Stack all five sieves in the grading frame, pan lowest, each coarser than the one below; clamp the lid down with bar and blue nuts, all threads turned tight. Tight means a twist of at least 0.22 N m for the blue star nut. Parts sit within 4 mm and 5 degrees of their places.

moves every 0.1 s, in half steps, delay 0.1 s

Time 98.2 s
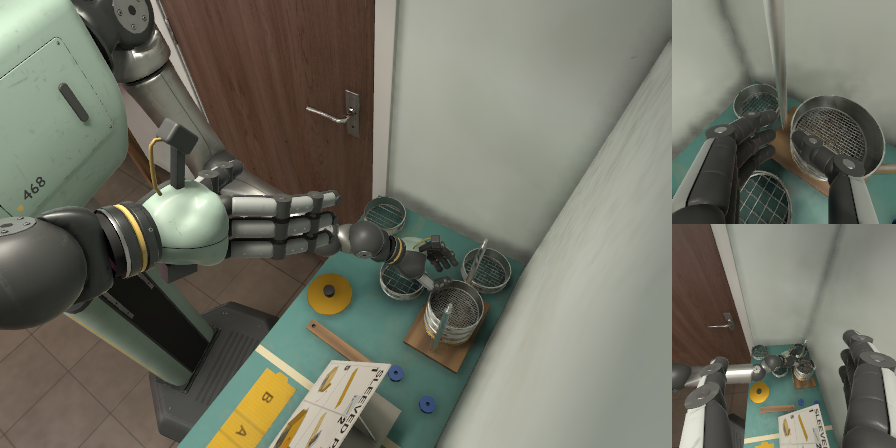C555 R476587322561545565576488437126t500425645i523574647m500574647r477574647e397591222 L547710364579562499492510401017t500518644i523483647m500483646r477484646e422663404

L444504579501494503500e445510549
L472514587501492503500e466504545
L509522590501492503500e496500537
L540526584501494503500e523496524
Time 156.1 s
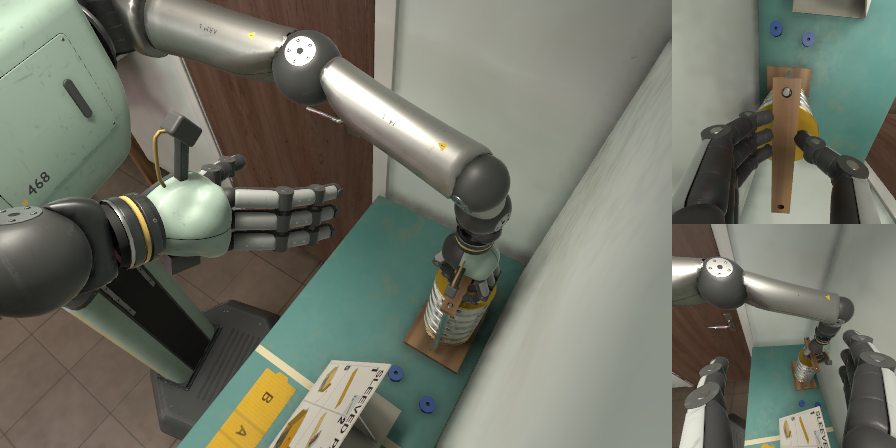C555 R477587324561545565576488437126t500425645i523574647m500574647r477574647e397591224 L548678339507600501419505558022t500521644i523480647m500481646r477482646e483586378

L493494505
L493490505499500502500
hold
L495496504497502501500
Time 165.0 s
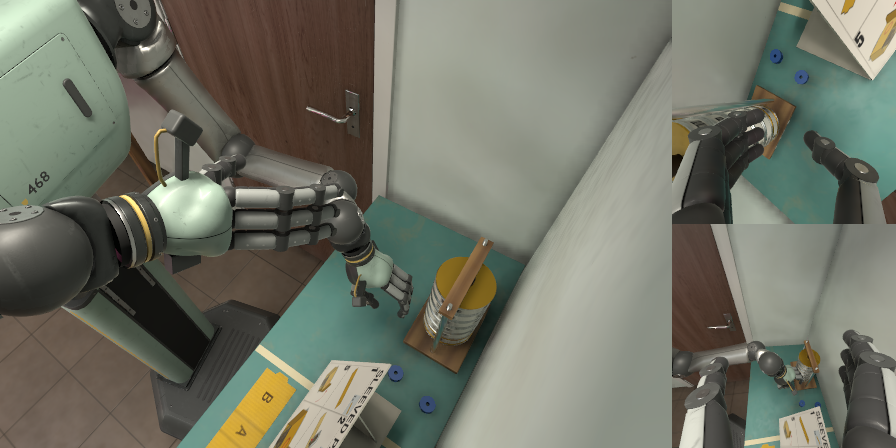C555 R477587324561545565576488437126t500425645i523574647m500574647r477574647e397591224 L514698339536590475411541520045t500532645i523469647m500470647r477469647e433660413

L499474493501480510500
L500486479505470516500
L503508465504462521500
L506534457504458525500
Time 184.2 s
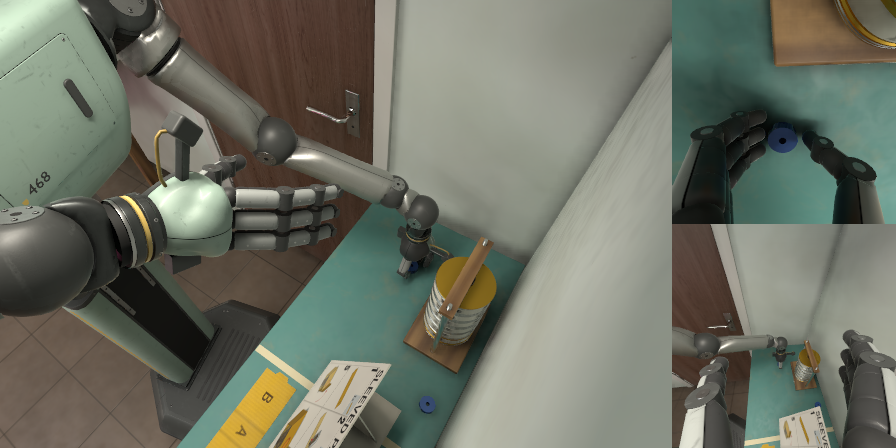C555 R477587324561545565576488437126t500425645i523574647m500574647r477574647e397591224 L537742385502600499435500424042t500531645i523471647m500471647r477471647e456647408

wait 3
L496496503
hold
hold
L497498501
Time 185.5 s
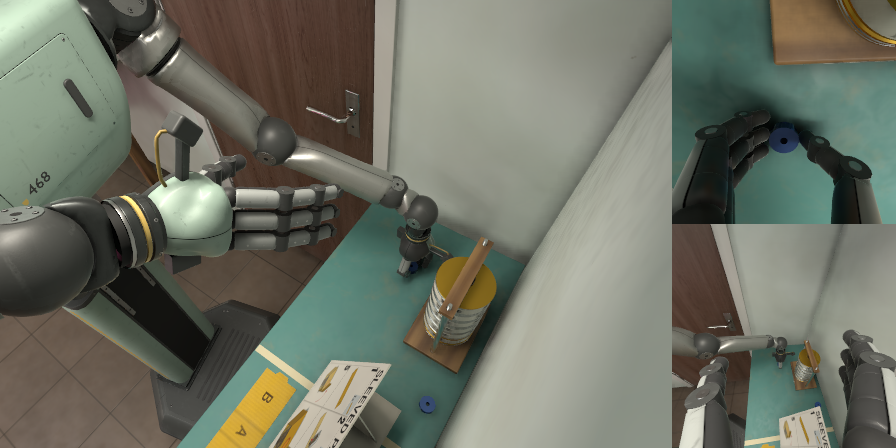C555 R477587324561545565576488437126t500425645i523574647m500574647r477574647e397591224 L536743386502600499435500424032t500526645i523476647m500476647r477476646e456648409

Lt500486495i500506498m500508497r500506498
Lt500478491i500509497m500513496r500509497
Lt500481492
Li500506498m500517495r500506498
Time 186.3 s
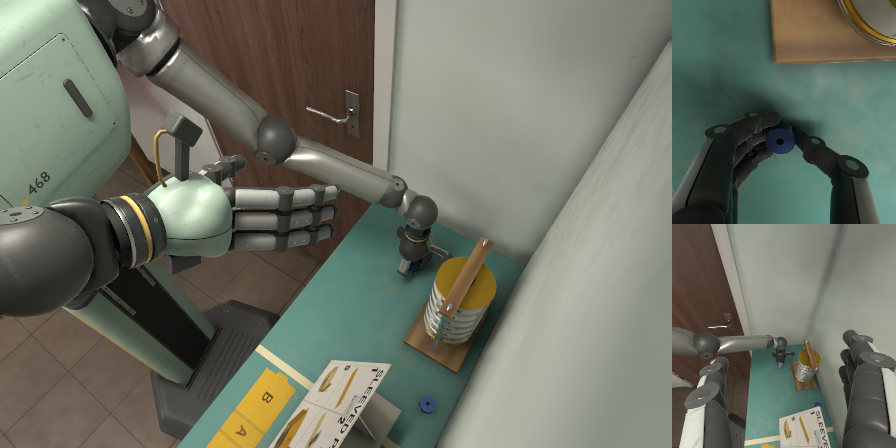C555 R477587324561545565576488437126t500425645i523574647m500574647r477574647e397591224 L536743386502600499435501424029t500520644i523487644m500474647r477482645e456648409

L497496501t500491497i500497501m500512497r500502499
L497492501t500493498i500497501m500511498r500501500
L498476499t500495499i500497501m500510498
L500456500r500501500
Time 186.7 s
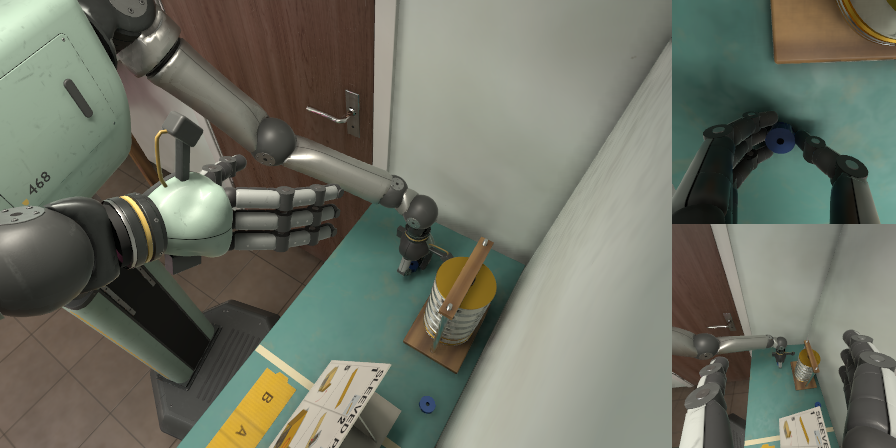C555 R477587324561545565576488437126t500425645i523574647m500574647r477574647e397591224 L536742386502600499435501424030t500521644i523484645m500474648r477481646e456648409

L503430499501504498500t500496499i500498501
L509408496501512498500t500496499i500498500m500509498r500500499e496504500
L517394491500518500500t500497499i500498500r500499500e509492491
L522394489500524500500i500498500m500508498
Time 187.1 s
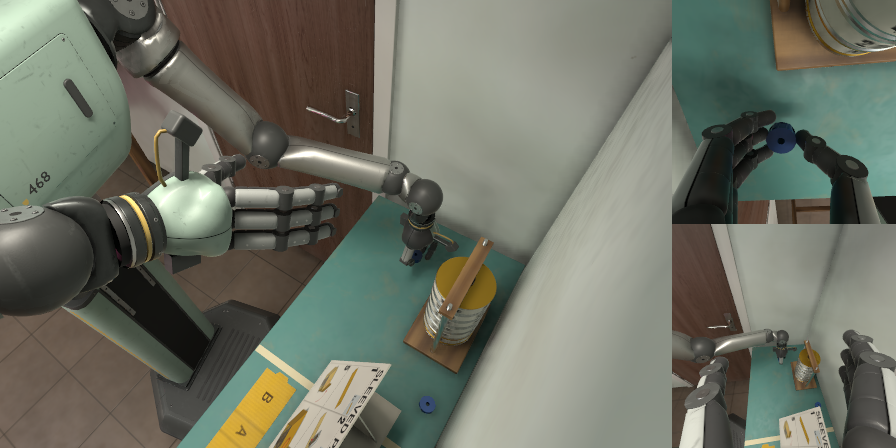C555 R477587324561545565576488437126t500425645i523574647m500574647r477574647e397591224 L538726385503600499431502428030t500522645i523482646m500474648r477481645e452651410

L524392486500526500500t500497499m500510497
L524392486500526500500t500495499
L524394486502526501500t500494498i500501500m500511497r500501500
L524390486502528501500t500492497i500502499
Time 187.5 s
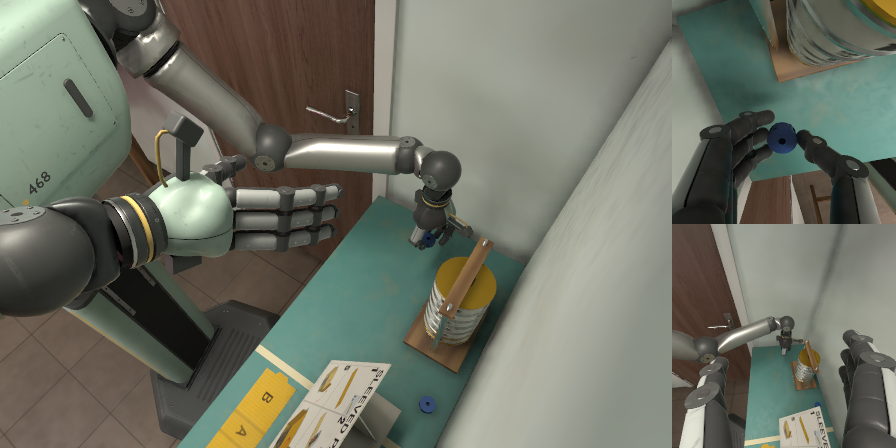C555 R477587324561545565576488437126t500425645i523574647m500574647r477574647e397591224 L543703382504600499418502442030t500523645i523480646m500475647r477481646e455648404

L527396485500528500500
L534396480500530500500t500491498i500502500m500511498r500502500
L544412470502530501500t500492498m500512497
L559428460501530498500t500491497i500501500m500513496
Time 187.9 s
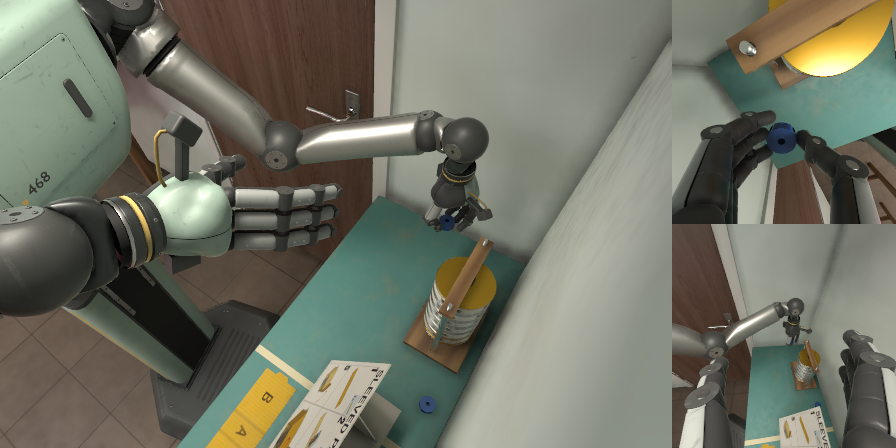C555 R477587324561545565576488437126t500425645i523574647m500574647r477574647e397591224 L550681378503600499408503461029t500522645i523482645m500475647r477481646e463640397

L558454462501524498500t500492498m500511497
L547476469501516498500t500494498i500499500m500509497r500501499e558420507
L528492483500508500500t500496499m500509498r500500499
L507496495498504499500i500498501m500508498r500499500
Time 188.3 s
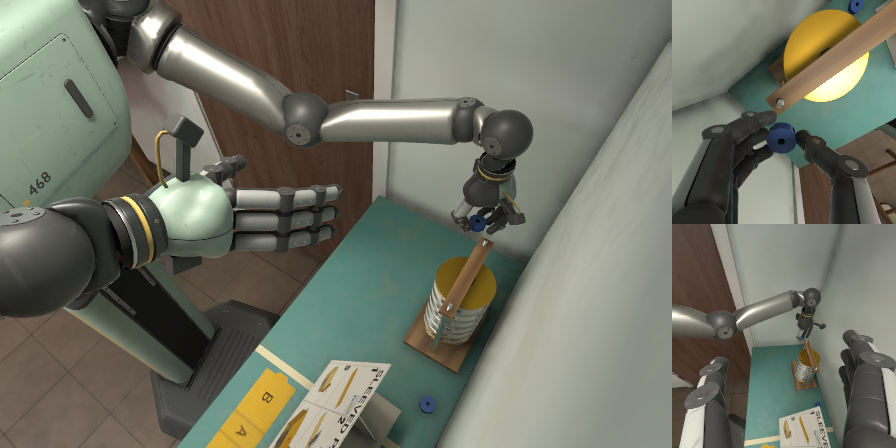C555 R477587324561545565576488437126t500425645i523574647m500574647r477574647e397591224 L562673370504600500403504476030t500522645i523483645m500475647r477482646e476624396

L497498501t500496499m500509498
Lm500511497
hold
L499498490t500495499r500501500
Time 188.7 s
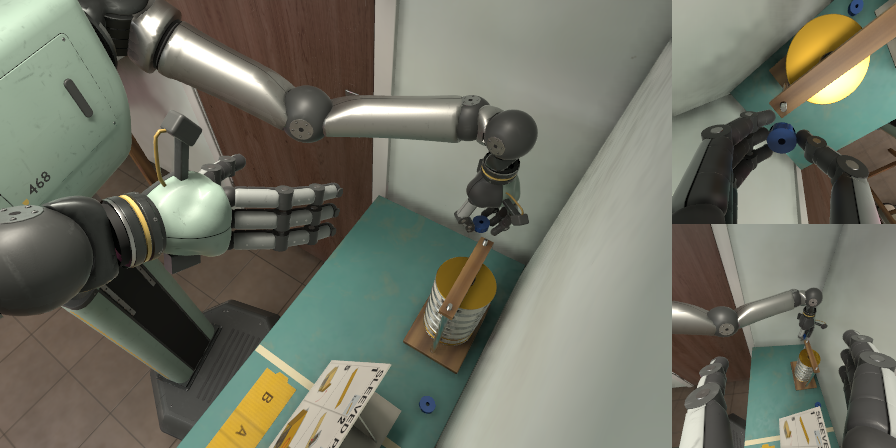C555 R477587324561545565576488437126t500425645i523574647m500574647r477574647e397591224 L563673370504600500403504477030t500523645i523481646m500475647r477481646e478621397

L503498474
L506498464
L504500468m500508498
L500500479r500499500
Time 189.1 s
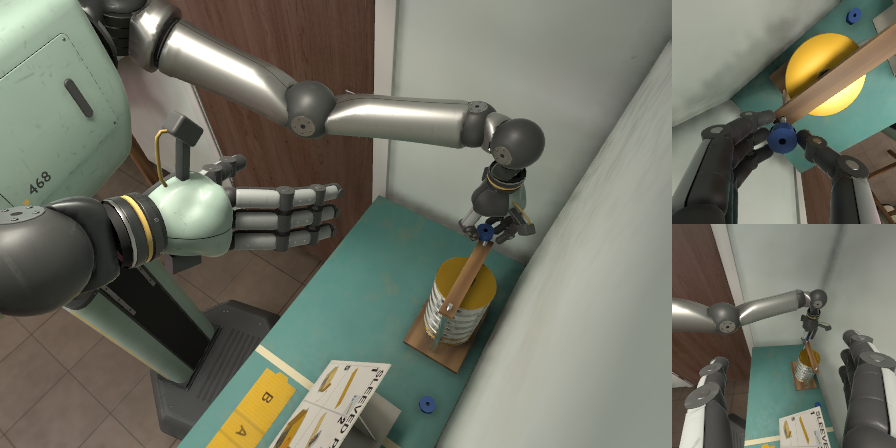C555 R477587324561545565576488437126t500425645i523574647m500574647r477574647e397591224 L564673364504600500403504477030t500523645i523481646m500476647r477482646e479618395

Lt500495499
L497496501498500499500
Lt500496499
Lm500507499
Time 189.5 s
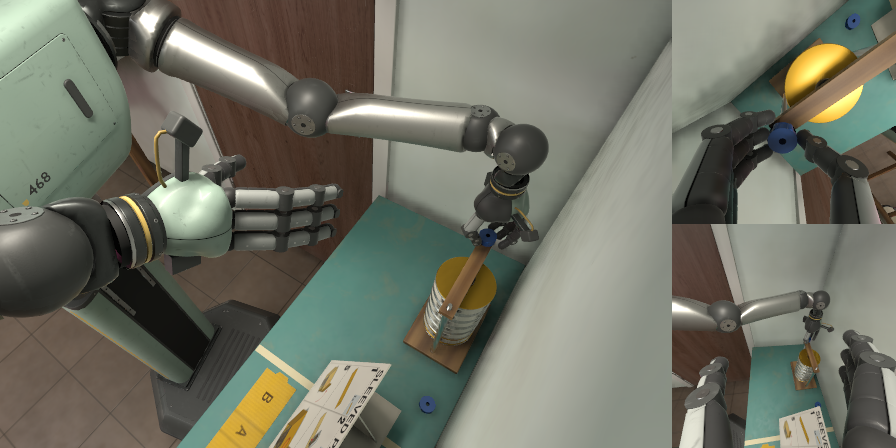C555 R477587324561545565576488437126t500425645i523574647m500574647r477574647e397591224 L565673362504600499403504477030t500523645i523481646m500476647r477481646e480615394

L496498503499500502500
L496500503
L496502503501500503500i500499500
L496506503m500507498
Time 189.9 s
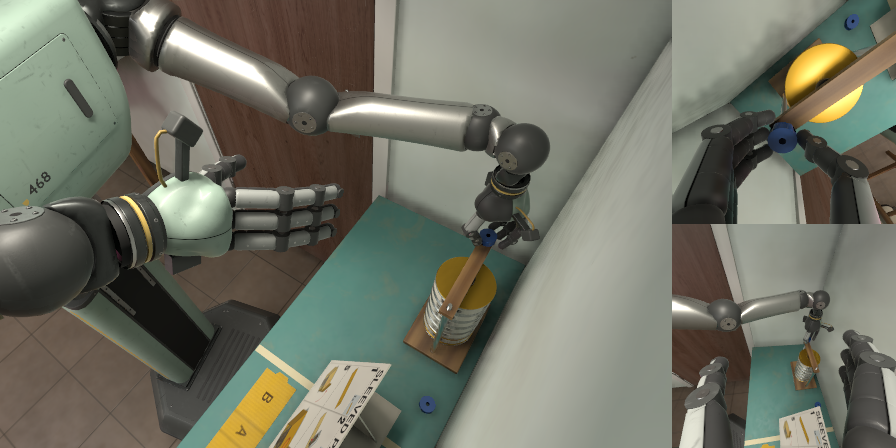C555 R477587324561545565576488437126t500425645i523574647m500574647r477574647e397591224 L565673362503600499403503477030t500523645i523481646m500476648r477481646e480615394

L496506503
L495508502t500497499r500499500
L495508502
L495506502t500496499
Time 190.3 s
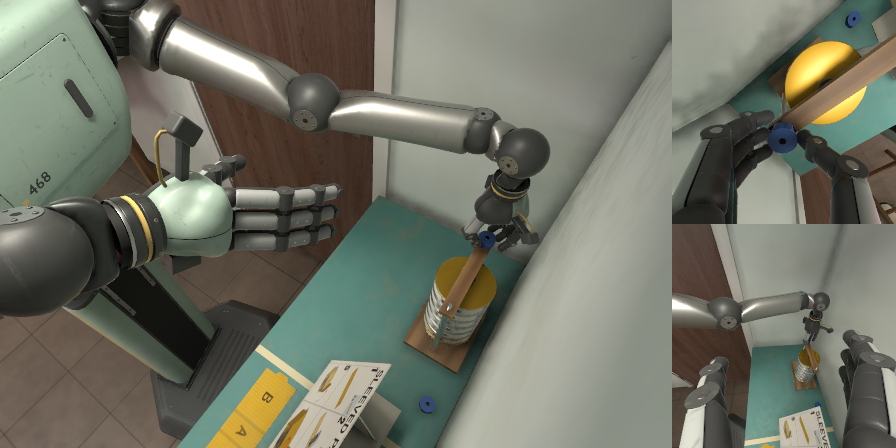C555 R477587324561545565576488437126t500425645i523574647m500574647r477574647e397591224 L565676362502600499403502477030t500524645i523480646m500476647r477480646e481613394

L495504502t500494498m500508498r500501500
L495502502t500493498i500501500m500509498
hold
Lt500493498r500501500
hold
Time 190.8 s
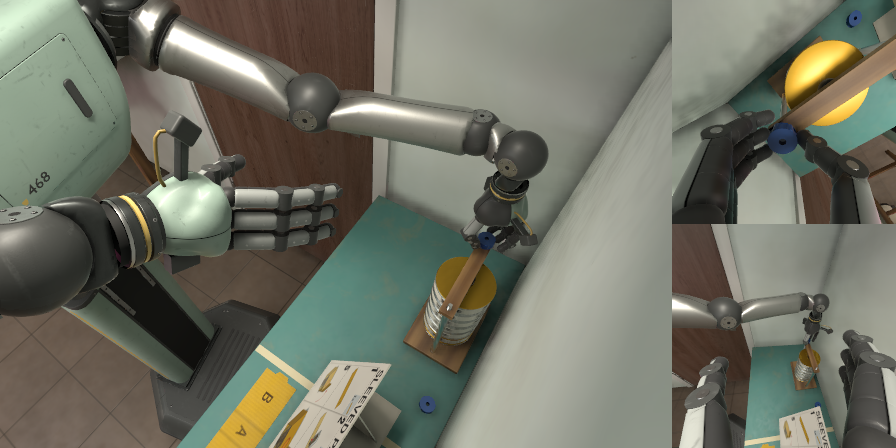C555 R477587324561545565576488437126t500425645i523574647m500574647r477574647e397591224 L565677362502600499403502477030t500523645i523481646m500476647r477481646e481613394

hold
L495498502500524500500
L496496500500552500500
L496496500501582498500t500495499
L495496502499606497500
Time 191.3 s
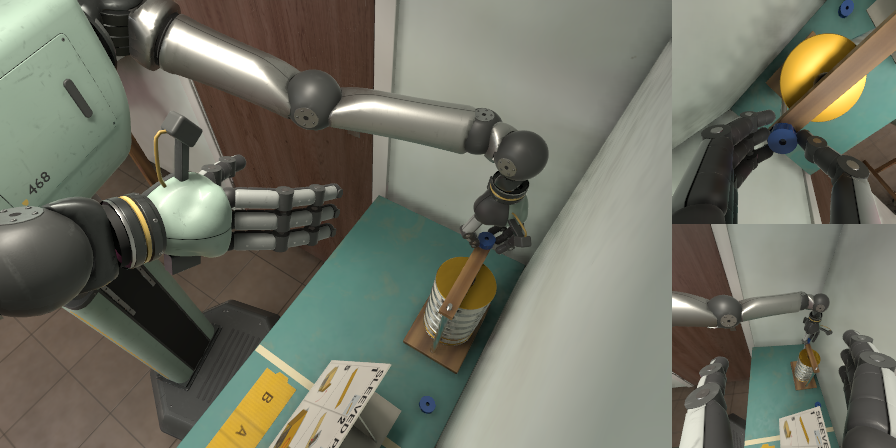C555 R477587324561545565576488437126t500425645i523574647m500574647r477574647e397591224 L565677362502600499400502495029t500523645i523481646m500476647r477481646e482611395

L495496504499618497500m500507498
L495496504501620498500t500493498r500499500
L495496504501620498500t500493498m500505498e508474498
L497496505501620498500
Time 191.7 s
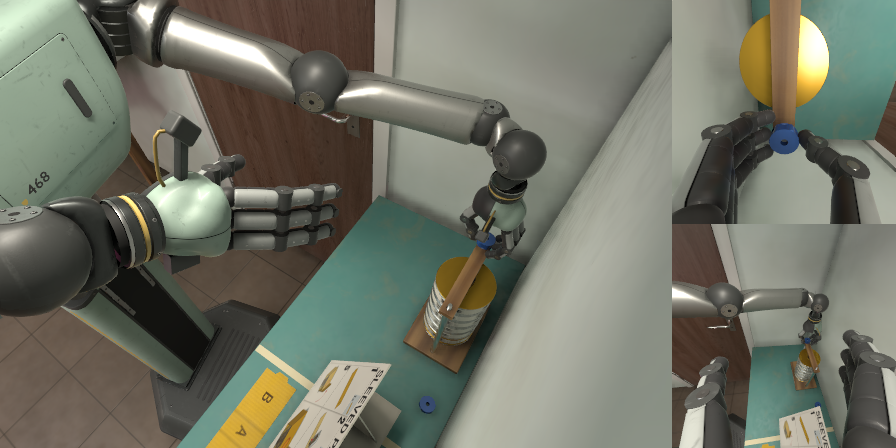C555 R477587324561545565576488437126t500425645i523574647m500574647r477574647e397591224 L564676362502600499428502570029t500525646i523481646m500478647r477481646e485603396

L500496504501618498500e501494498
L501496503500620496500t500492498m500507498r500501500
L498498503500620496500t500491498i500501500m500508498e500502500
L498498503501616498500t500490497i500501499r500502500e499502497
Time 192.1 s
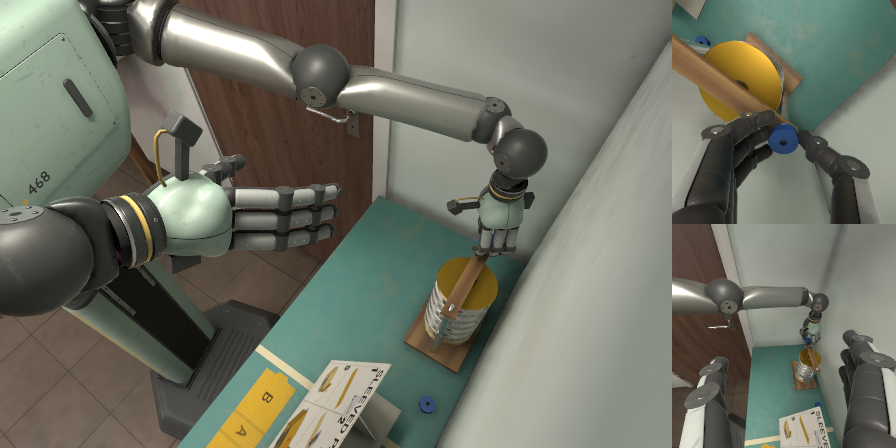C555 R477587324561545565576488437126t500425645i523574647m500574647r477574647e397591224 L565676363502600499510501600030t500524645i523481646m500477647r477481646e486602396

L497498501501616498500
L497496496501614498500t500493498e500492496
L497496496502614497500i500499500r500499500
L496496495502612497500m500507498e498502495
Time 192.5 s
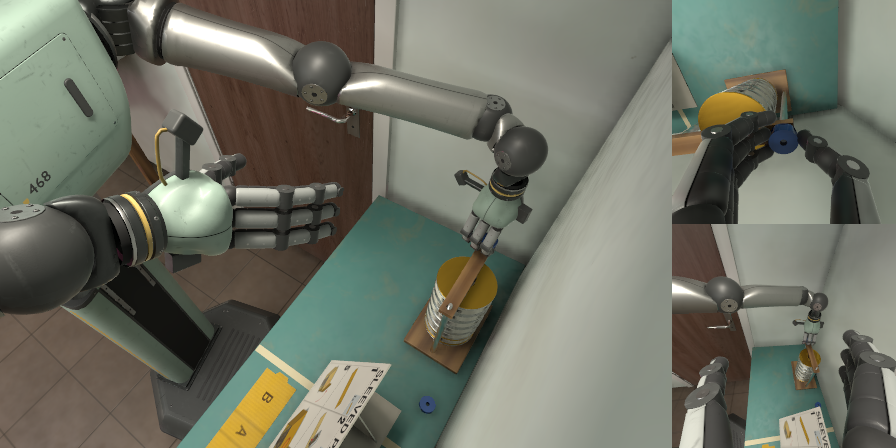C555 R477587325561545565576488437126t500425645i523574647m500574647r477574647e397591224 L566677364502600499582499557029t500524645i523482645m500477647r477482646e486601396

L494496494501614498500r500499500e497502496
L492496493501612498500m500506498e498502495
L492496493499598497500t500496499m500503499e500498491
L492498493501576498500t500500499m500499500e497504494
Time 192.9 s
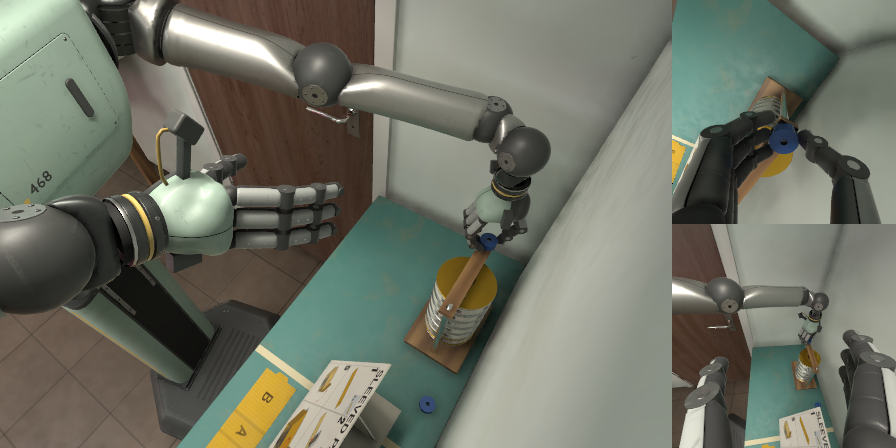C555 R477587325561545565576488437126t500425645i523574647m500574647r477574647e397591224 L566676364502600499597498478029t500525645i523482645m500478647r477481646e486601396

L491498495501544498500t500501500e496508495
L489498496498518499500i500499500m500499500r500499500e498506495
L491496500t500501500i500498500r500498500e499502497
Lt500502500i500497500m500499500r500497500
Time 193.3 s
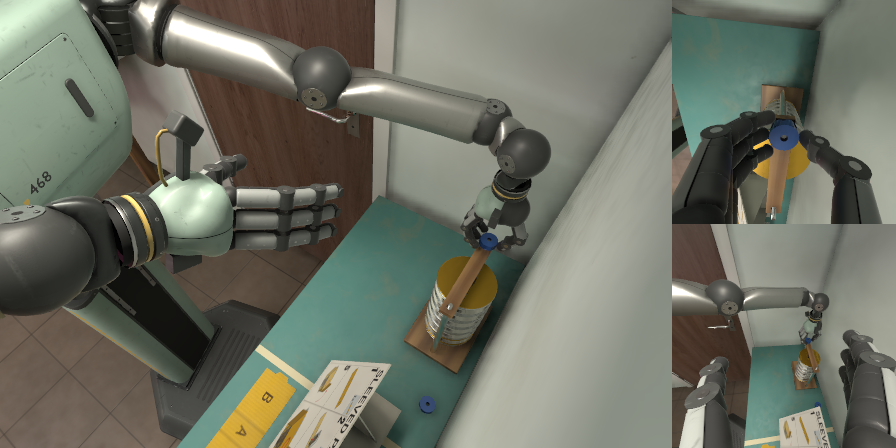C555 R477587324561545565576488437126t500425645i523574647m500574647r477574647e397591224 L566677363502600499583497444034t500526645i523481645m500475647r477481646e485603396

Lt500505499i500494500m500495499r500493500
Lt500504500i500493501
Lt500502500m500498500r500495501
Li500496501r500497501
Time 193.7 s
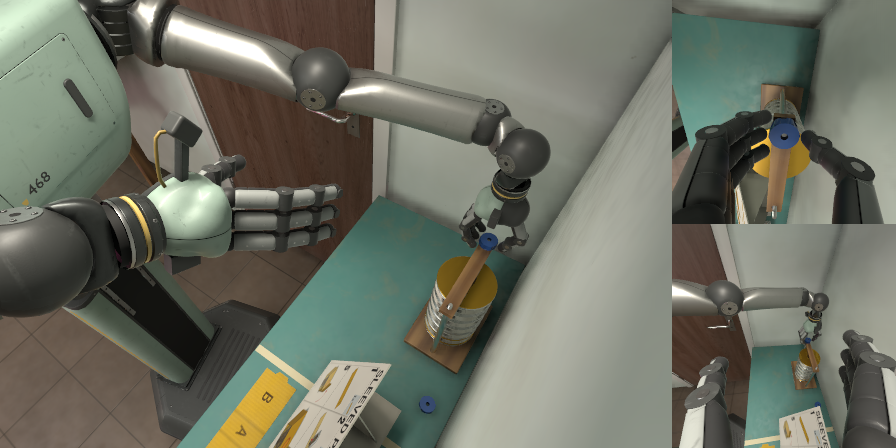C555 R477587324561545565576488437126t500425645i523574647m500574647r477574647e397591224 L566677363502600498583497444040t500530645i523476646m500472646r477475646e485603396

L491496504
hold
Lt500499500
L494496503
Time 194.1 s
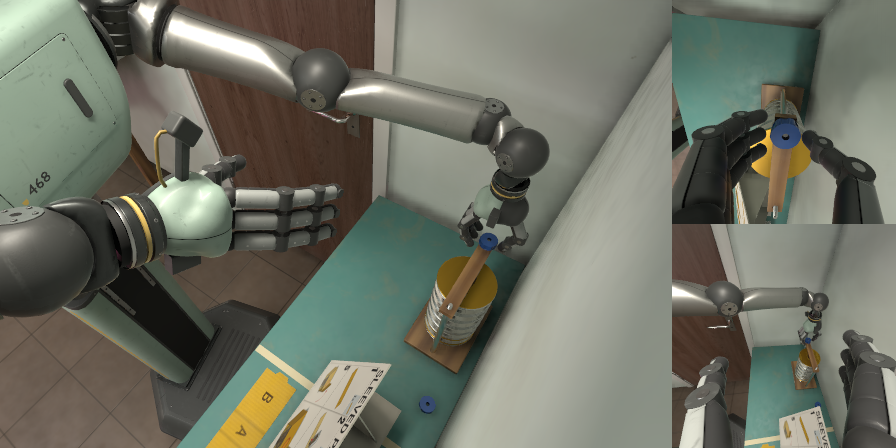C555 R477587324561545565576488437126t500425645i523574647m500574647r477574647e397591224 L566676363502600498583497444041t500530645i523473646m500472647r477473647e485604396

hold
L494498503500496500500
L494496503502474501500
L493496505502446501500
L493496505500414500500
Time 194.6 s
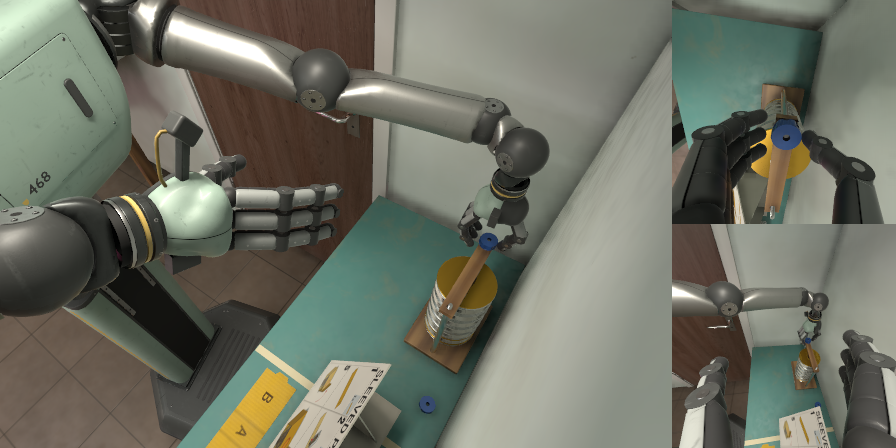C555 R477587324561545565576488437126t500425645i523574647m500574647r477574647e397591224 L566676363502600499587498451040t500530645i523473646m500472647r477473647e485604396

L494498503499392502500e483540493
L495498502499382502500
L493498501499380502500
L495498502500380500500
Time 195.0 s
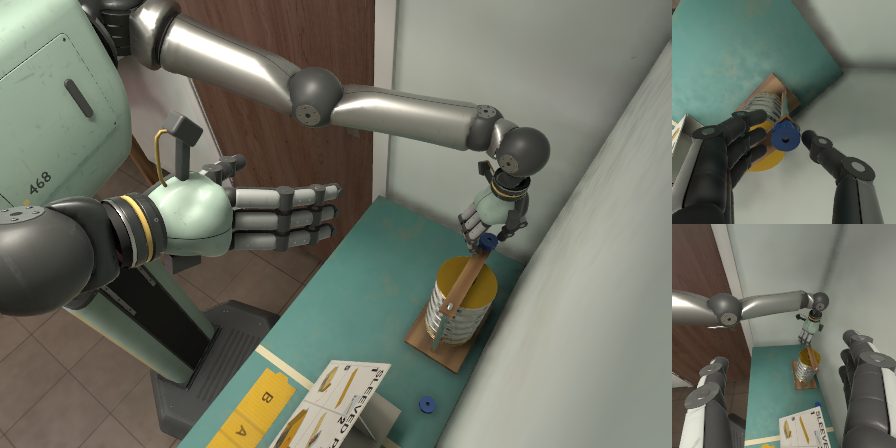C555 R477587324561545565576488437126t500425645i523574647m500574647r477574647e397591224 L566676364502600500597498523040t500530645i523473646m500472647r477473647e482612395

L496498503500382500500
L496498503500382500500
L496498503498382499500
L496500503498384499500
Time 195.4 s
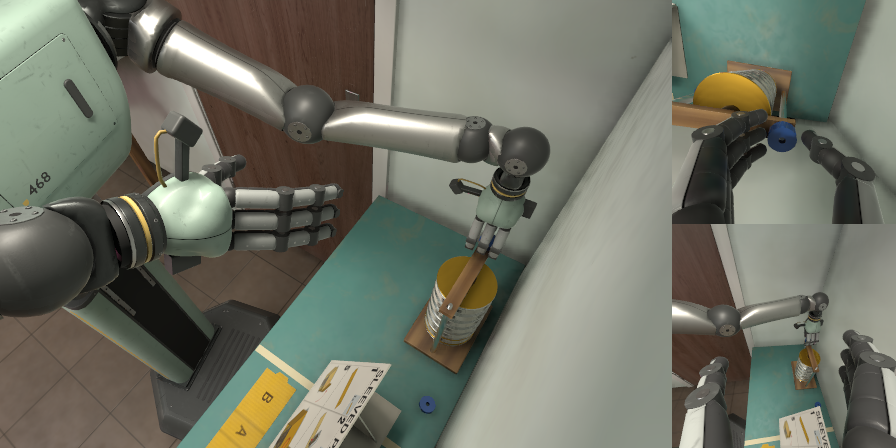C555 R477587324561545565576488437126t500425645i523574647m500574647r477574647e397591224 L565676364502600500541500591040t500530645i523473646m500472647r477473647e478618392

L496498503500384500500
L496498503499380502500
L496498503499382502500
L496498503500382500500e509464475
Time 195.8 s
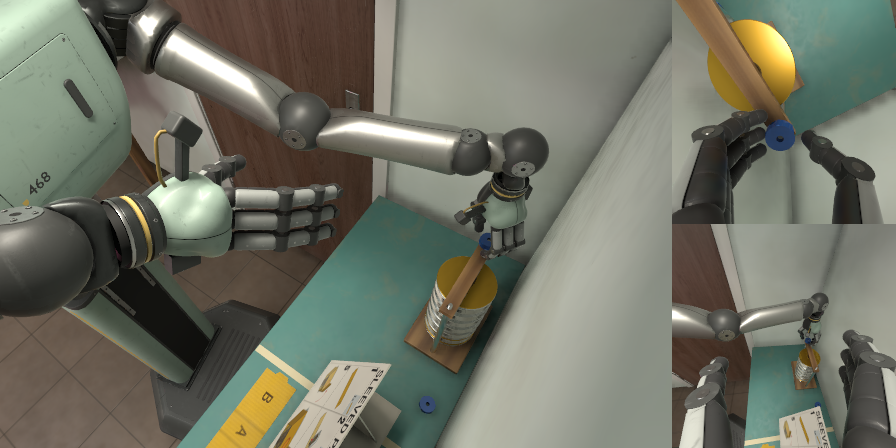C555 R477587324561545565576488437126t500425645i523574647m500574647r477574647e397591224 L565676363502600499456502590041t500530645i523473646m500471647r477473647e477619389

L496496503500382500500t500497500i500502500r500502500
L494498503500380500500t500494500i500505500r500505500
L494498503500386500500r500505500
L495498502500410500500t500498499i500501500m500502499r500501500
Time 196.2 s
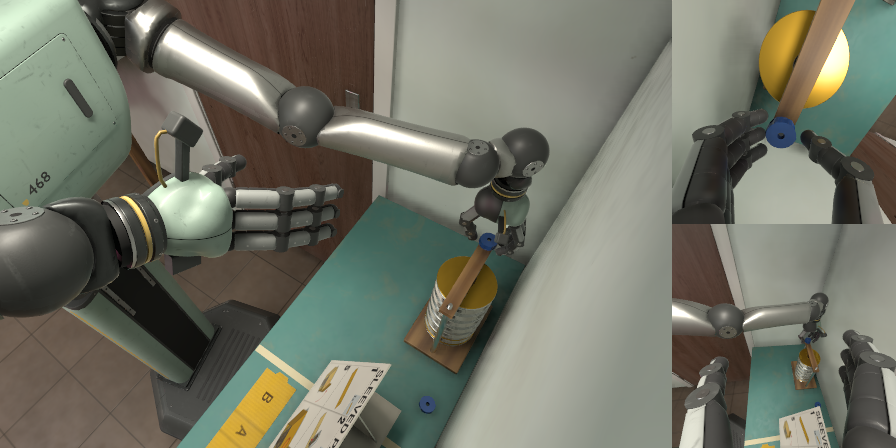C555 R477587324561545565576488437126t500425645i523574647m500574647r477574647e397591224 L565676363502600499402502520039t500528645i523474646m500471647r477474647e478612385

L495496502500442500500t500491497i500503499m500507499r500504499
L494498503500504500500t500485495i500507498m500511498r500508498
L495498504500562500500t500482494i500509498m500512498r500509498
L497498505501598498500t500486495
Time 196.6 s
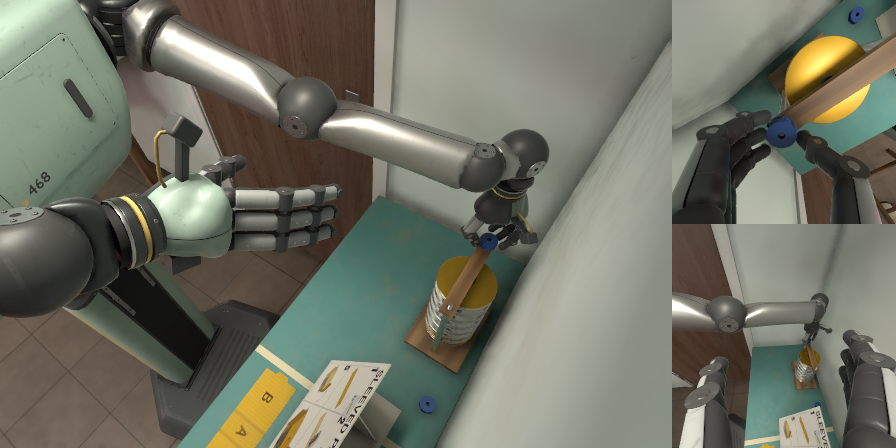C555 R477587324561545565576488437126t500425645i523574647m500574647r477574647e397591224 L565676363502600500402502482031t500522644i523479646m500473647r477479646e480607383

L498496503501614498500t500489496i500503499
L496498503500620500500t500493498i500500501m500509498r500499500
L496498503500620500500t500496499i500498501m500508499r500497501
L495498502501620498500t500498500i500498501m500507499r500496501
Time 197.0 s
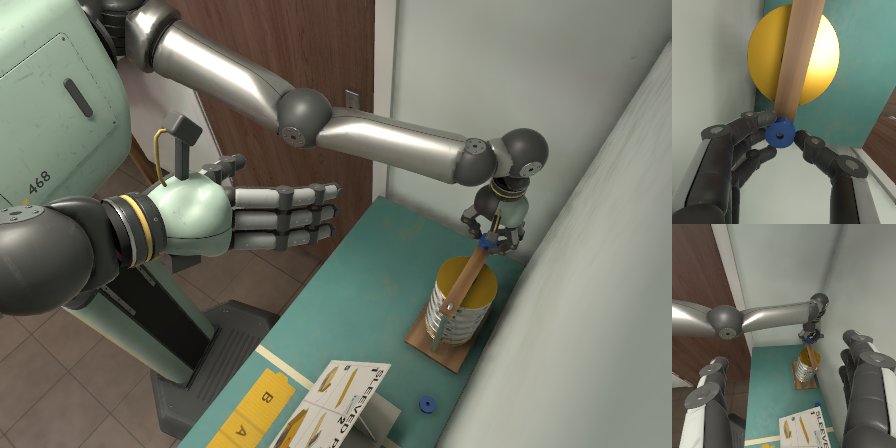C555 R477587324561545565576488437126t500425645i523574647m500574647r477574647e397591224 L566676364502600500418502557030t500520644i523482645m500473647r477485645e477616387

L493498501503622499500t500499500i500498500m500506499r500496501
L491498500502622501500t500499500i500498500r500497501
L491498500500618500500t500501500m500506499r500497501
L492498502500618500500i500498501m500505499
